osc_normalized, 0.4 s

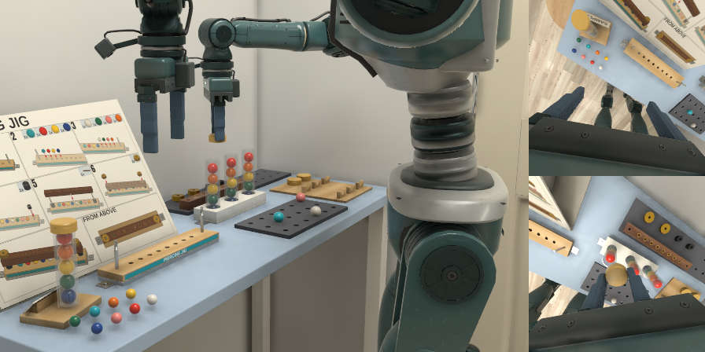R 431 -301 185, 0 0 -100, 39 -92 0, 37. L 399 122 250, 0 0 -100, 0 -100 0, 110. Base. Camera 48 1101 431, 19 -95 -23, -98 -20 0

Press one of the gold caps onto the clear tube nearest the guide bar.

[0.026, 0.071, -0.056, 0.000, 0.000, 0.000, 0.53, 0.000, 0.000, 0.000, 0.000, 0.000, 0.000, -1.00, 0.000, 0.000, 0.000]
